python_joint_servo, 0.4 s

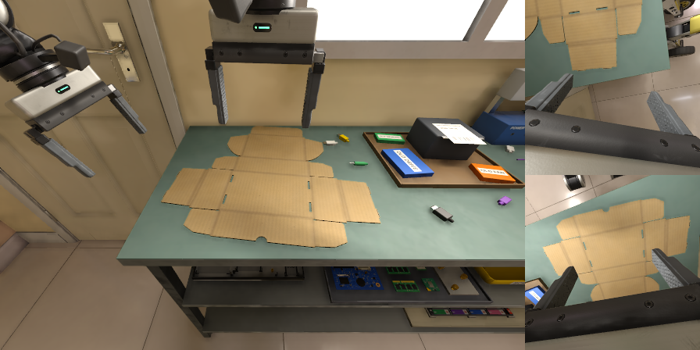R joints 121 6 -91 78 -60 98 -106, 402 34 1003, 0 0 -100, 0 100 0, 110. L joints 112 73 -95 102 -65 91 -77, 410 308 926, 6 -34 -94, -93 31 -17, 110. Torso joints 254. Base. Head 6 41. Camera 124 8 1135, 75 8 -66, 10 -99 0
right.servo_j([2.109, 0.104, -1.589, 1.357, -1.051, 1.715, -1.854])
right.gripper.move(0.110)
left.servo_j([1.958, 1.276, -1.654, 1.788, -1.131, 1.596, -1.352])
left.gripper.move(0.110)
torso.move(0.254)
base.move(0.000, 0.000, 0.000)
head.move(0.100, 0.721)

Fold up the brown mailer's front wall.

right.servo_j([2.110, 0.100, -1.589, 1.354, -1.052, 1.716, -1.854])
left.servo_j([1.957, 1.279, -1.653, 1.788, -1.132, 1.596, -1.355])
base.move(0.000, 0.000, -0.153)
head.move(0.098, 0.720)
